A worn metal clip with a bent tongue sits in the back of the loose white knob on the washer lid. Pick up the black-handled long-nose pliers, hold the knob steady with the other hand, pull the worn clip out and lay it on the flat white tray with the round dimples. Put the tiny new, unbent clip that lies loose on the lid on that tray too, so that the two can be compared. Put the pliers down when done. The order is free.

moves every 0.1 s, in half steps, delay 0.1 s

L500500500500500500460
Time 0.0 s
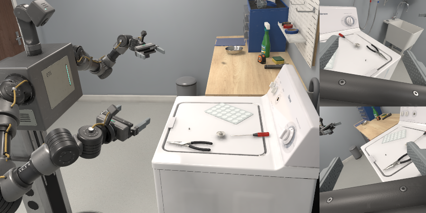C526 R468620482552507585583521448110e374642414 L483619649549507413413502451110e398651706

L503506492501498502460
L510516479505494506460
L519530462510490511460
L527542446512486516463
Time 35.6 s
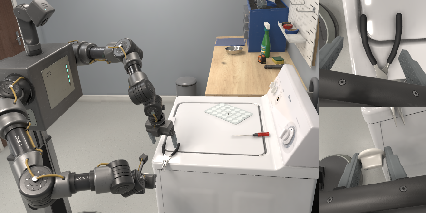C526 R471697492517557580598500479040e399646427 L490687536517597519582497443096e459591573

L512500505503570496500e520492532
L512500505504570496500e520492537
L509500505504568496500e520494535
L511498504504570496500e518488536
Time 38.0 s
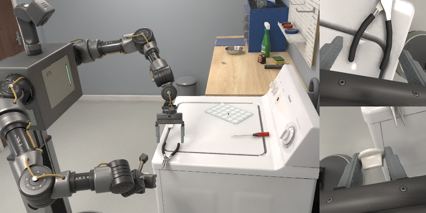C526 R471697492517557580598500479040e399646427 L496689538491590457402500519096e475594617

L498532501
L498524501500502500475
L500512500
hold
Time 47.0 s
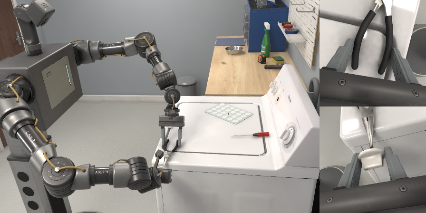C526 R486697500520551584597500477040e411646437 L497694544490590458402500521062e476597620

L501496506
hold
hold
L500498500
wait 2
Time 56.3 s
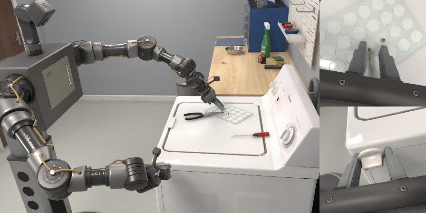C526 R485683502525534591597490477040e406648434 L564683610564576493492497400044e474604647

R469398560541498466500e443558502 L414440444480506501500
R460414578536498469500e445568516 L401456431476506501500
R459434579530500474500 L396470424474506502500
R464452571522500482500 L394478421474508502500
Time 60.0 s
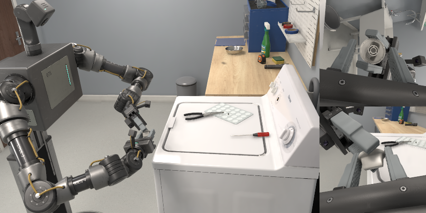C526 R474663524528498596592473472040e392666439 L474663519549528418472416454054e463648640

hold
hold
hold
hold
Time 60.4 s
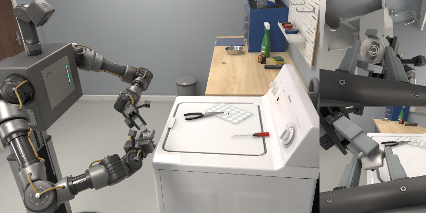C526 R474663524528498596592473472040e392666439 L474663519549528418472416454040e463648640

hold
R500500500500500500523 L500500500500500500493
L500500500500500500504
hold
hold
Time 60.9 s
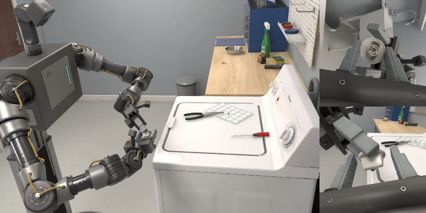C526 R474663524528498596592473472063e392666439 L474663519549528418472416454040e463648640

R496500493500500500508
R492500475
R485502452
R479502430
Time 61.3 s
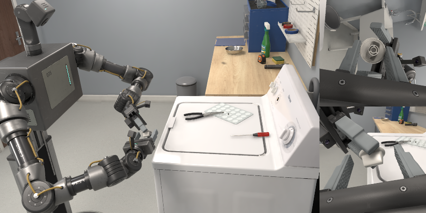C526 R473663519528498596592473472071e390665436 L474663519549528418472416454040e463648640

R477502422 L508500503502500499500
R479500426 L522504509507502496500
R482500442 L542508517513504496500
R487500460 L562512525519508493500
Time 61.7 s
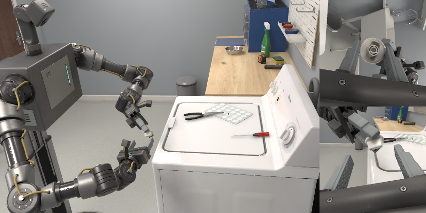C526 R469663505529498596592473472071e384660429 L478663520549531418469418451040e465644642

R493500477 L579514534525510492500
R497500490 L596518542533510490500
L608520547537510489500e525412514
L614522551539510489500
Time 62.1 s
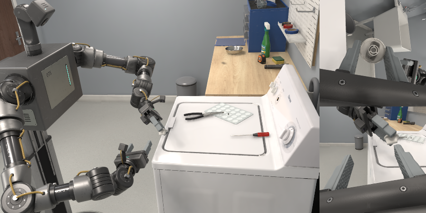C526 R468663502528498596592473472071e382659427 L495667527546543422461432439040e470630646

L614522551539512489500
L613522549539512488500
L613522549539512488500
L613520549540512487500
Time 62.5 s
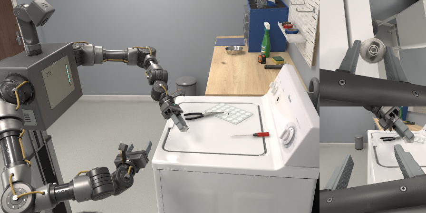C526 R468663502528498596592473472071e382659428 L518671537544559432450453427040e473618645

L613520549540512487500
L614522551542512486500
L614524551542512486500
L613528549542512486500
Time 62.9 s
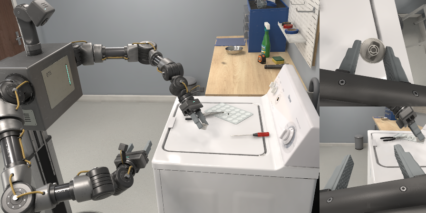C526 R468663502528498596592473472071e382659428 L540676547544572446441478422040e475610635

L600536544537512489500
L580552536529508490500
L554560524521504492500
L527562514511502495500
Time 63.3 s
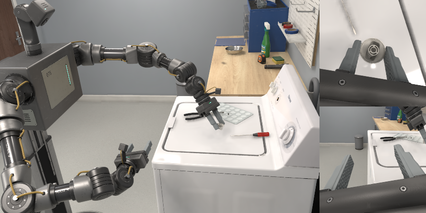C526 R468663502528498596592474472071e382659428 L556685554546579459435498424040e475612618

L508552503
L500542500
L500526500499500498518
L498512501
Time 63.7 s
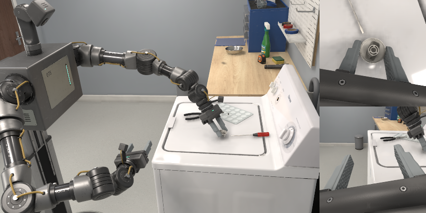C526 R468663502528498596592473472071e382659428 L557693555546579460435500424040e474618614

L498504501500500500500
hold
hold
hold
L494486505
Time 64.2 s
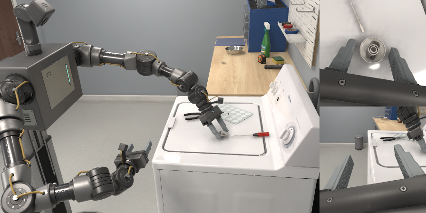C526 R468663502528498596592473472071e382659428 L557693555546579460435500424058e474618614

L486472512500498500522
L478450522501496502500
L472436525502492504500e508442556
L475420526503488505500e503428547
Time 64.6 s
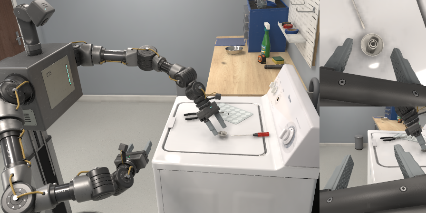C526 R468663502528498596592474472071e382659428 L554685558547579461437500423080e476611623

L477418520503484505500e501432533
R499500498 L481428516504484507500
L487440513504484507500
L491458509503488505500
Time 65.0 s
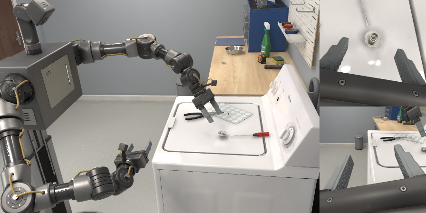C526 R468663502528498596592473472071e382658428 L550671562548582468445499416080e476599628

L494470505504492503500
L497486504
hold
hold
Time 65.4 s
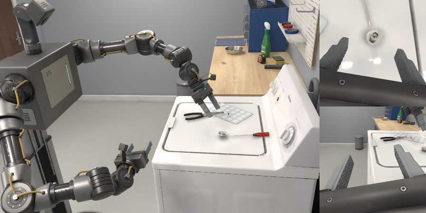C526 R468663502528498596592473472071e382658428 L549667562548583471448500414080e476596628

hold
L504502518499494498460
L510506538499486498460
L517512565498476496460
L524518584498468496460
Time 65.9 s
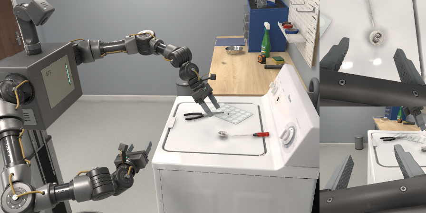C526 R468663502528498596592473472071e382658428 L550668567550582473453500412063e476597632

L529522608499460494470
L532526623498456492500
L533526631498454492500
L535528630498452492500
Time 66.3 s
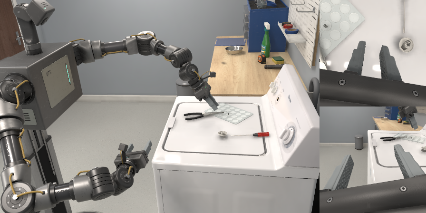C526 R468663502528498596592473472071e382658428 L556673588559580487478500402025e474601642

L534532617499456494500
L531538599501464493500
L527544569500476496500
L522546540501486497500
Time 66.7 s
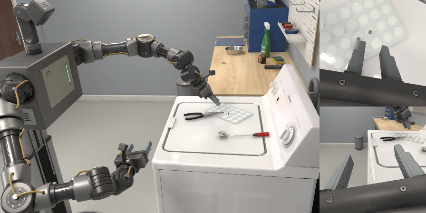C526 R468663502528498596592473472071e382658428 L562679609564577503505500400025e474607646

L517540516
L512530505
L504516500
hold
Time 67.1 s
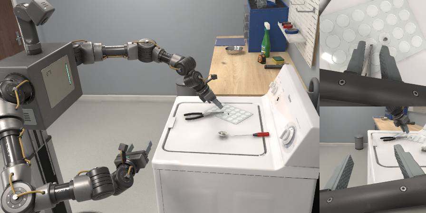C526 R468663502528498596592474472071e382658428 L565687613564577506509500400025e474611644

hold
L500500500
hold
hold
L509506500500498500492
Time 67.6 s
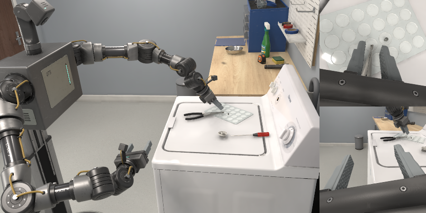C526 R468663502528498596592473472071e382658428 L566687613564577506509500400025e474612643

L519514502
L525524501500500500500
L526528503
L518526500
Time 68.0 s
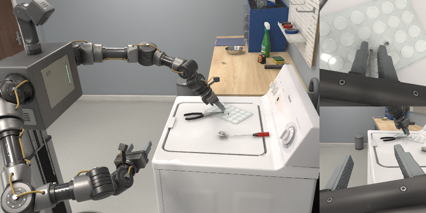C526 R468663502528498596592473472071e382658428 L570691613564577506510500400017e474615637

L507520501
L500510500
L498504501
hold
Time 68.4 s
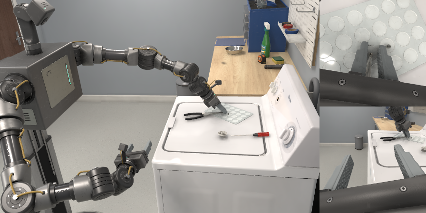C526 R468663502528498596592473472071e382658428 L571693613564577506510500400017e474617635

L500500500500500500489
hold
hold
hold
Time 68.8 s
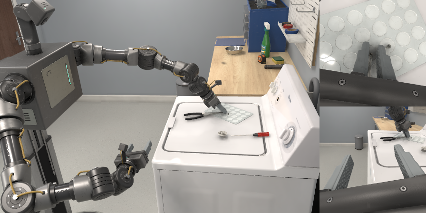C526 R468663502528498596592473472071e382658428 L571694613564577506510500400005e474617635

hold
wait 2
L501500502
L503500501
L505500502
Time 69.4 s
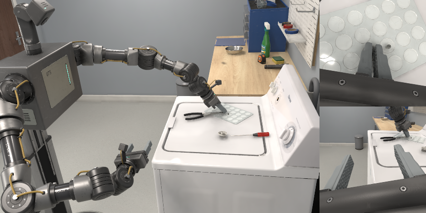C526 R468663502528498596592473472071e382658428 L571693613564577506510500400005e474618635

L507500501
L509500500
L509500500
L509500500
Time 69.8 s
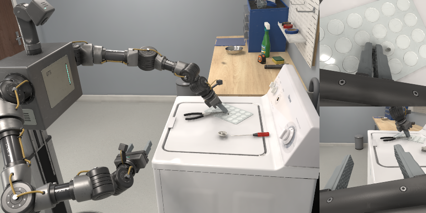C526 R468663502528498596592473472071e382658428 L573694613564577506510500400005e474618632

L507500501
L504500500
hold
hold
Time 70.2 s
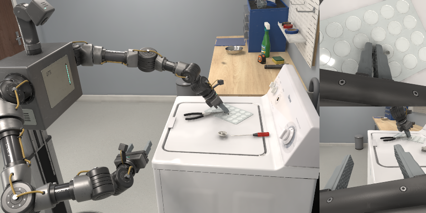C526 R468663502528498596592473472071e382658428 L574694614564577506510500400005e474619630

hold
L507490505
L513482513
L521484525
L520498532
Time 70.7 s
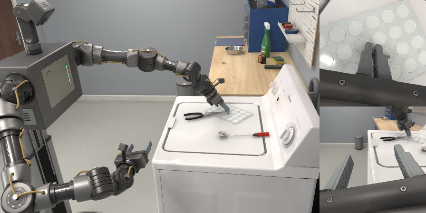C526 R468663502528498596592473472071e382658428 L576691616564577506510500400005e475618628

L514510524e497524462
L507516514500500500512e495524467
Le497516479
hold
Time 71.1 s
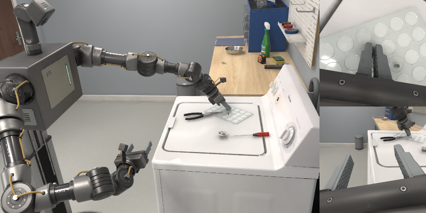C526 R468663502528498596592474472071e382659428 L578693619564577506509500400013e474623622

hold
L500500500
Le500500500
hold
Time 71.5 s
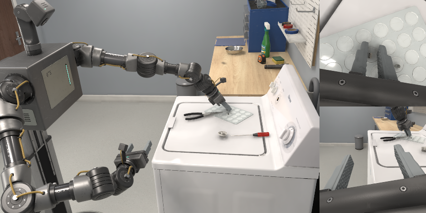C526 R468663502528498596592473472071e382659428 L578694619564577506510500400017e474623621

hold
hold
L496486502
L491470500500500500540
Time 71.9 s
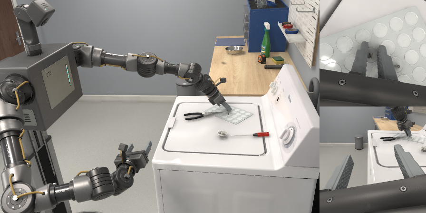C526 R468663502528498596592473472071e382659427 L578693619564577506510500400017e474622623

L476452496499500503540
L452448493498500505540
L421456485498500510540
L395470481500500513540
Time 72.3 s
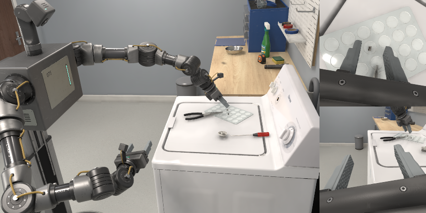C526 R468663502528498596592473472071e382659427 L569684618562579506510500400053e474611642

L381484476499500516535
L377490476497500517500
L377494476497500517500
Re498500501 L379494477500500518500e490478534
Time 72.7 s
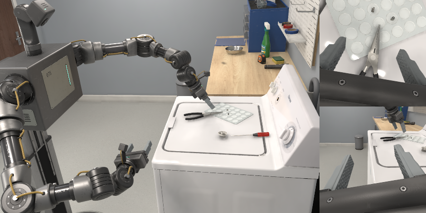C526 R468663502528498596592473472071e382659427 L546681613554584505510499400088e471605655

L391494478499500516500e493478521
L403498481499500516500
L423508484500500513500
L443518488499500512500
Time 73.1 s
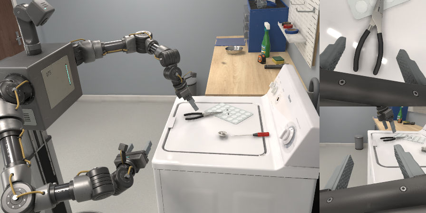C526 R468663502528498596592473472071e382659428 L528680610546589504510500400088e470602659

L468526494
L488524499
L500516500
hold
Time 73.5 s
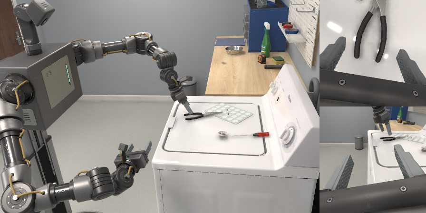C526 R468663502528498596592473472071e382659428 L524685609544590504510500400088e470605659

hold
hold
L504512503500500500492
L506526504
L509540505
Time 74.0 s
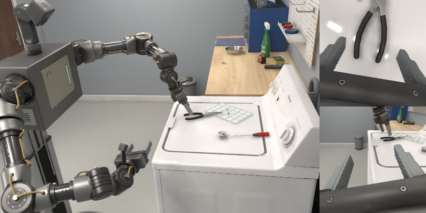C526 R468663502528498596592473472071e382659428 L524686609543590504510500400087e470606659

L511542504500502500500
L508536503
L505524502
L503512501
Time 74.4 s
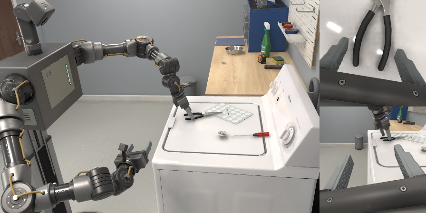C526 R468663502528498596592474472071e382659428 L526694610543590504509500400080e470610658

hold
hold
L499500498500500500460
L500500500500500500460
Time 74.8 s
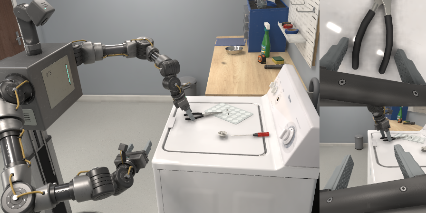C526 R468663502528498596592473472071e382659428 L526695610543590504509500400080e470611658

L500500500500500500460
L498500501500500500460
L498500501500500500490
L498500501500500500490
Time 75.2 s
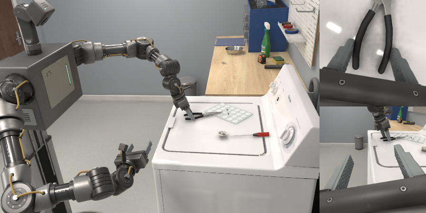C526 R468663502528498596592473472071e382659428 L526695610543590504509500400061e470611658

L500500500500500500490
hold
hold
hold
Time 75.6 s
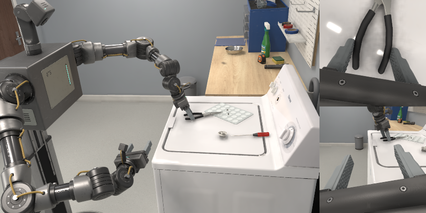C526 R468663502528498596592473472071e382659428 L526695610543590504509500400061e470611658

hold
L495484498
L490470494
L483458475499502498500
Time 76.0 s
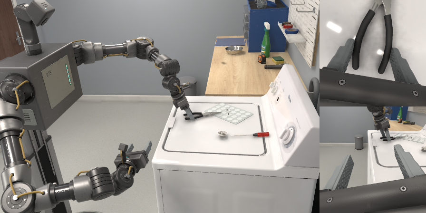C526 R468663502528498596592474472071e382659428 L525692609543590504509500400061e470609658

L475460450499506498500
L469472419500512500500
L468486400500514500500
L469500397500514500500e519496426
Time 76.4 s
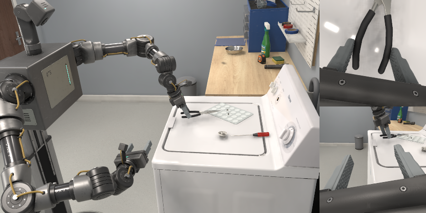C526 R468663502528498596592473472071e382659428 L520687596543590500502499400061e473607651

L472506411502512499500
L481520438500508500500
L487534464499506498500
L496536487
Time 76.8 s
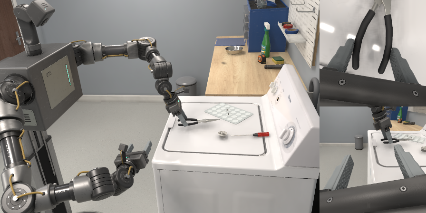C526 R468663502528498596592473472071e382659428 L516691582543590498496500400061e475609640

L498526496499502498509
L499514498500500500500
L499506498500500500519
hold
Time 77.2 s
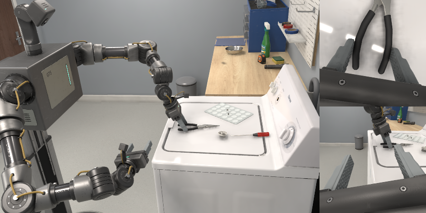C526 R468663502528498596592473472071e382659428 L516694582544590498496500400076e475611639

hold
L499500503
hold
hold
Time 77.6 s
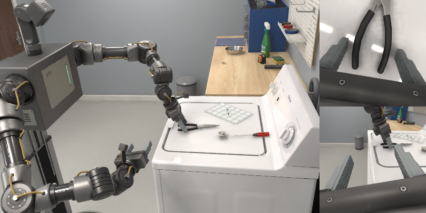C526 R468663502528498596592474472071e382659428 L516695582544590498495500400080e475611640

hold
L494486501
L487472502500500500510
L480450501e503448501
L475434499e504422494
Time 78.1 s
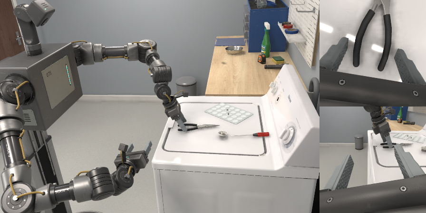C526 R468663502528498596592474472071e382659428 L514691582544590498495499400081e475608640

L473416500e499392489
L473406500e493388490
L477406503e487388491
L481416503e484408495
